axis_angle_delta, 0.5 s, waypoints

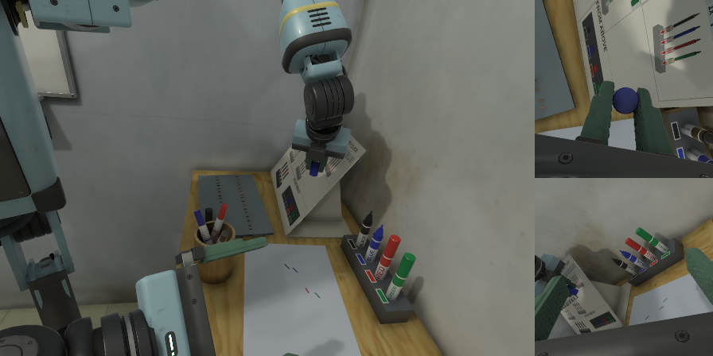R 420 332 244, 7 99 -10, 75 -12 -65, 110. L 158 663 212, -32 39 -87, 78 63 0, 20. Base. Camera 563 194 503, -68 55 -49, 58 81 11

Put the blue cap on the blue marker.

right position: 0.0 -0.1 0.1
left position: 10.2 2.8 -0.5; rotation: -0.01 -0.01 -1.00 38.4; gripper: 0.0
base: 0.0 0.0 0.0
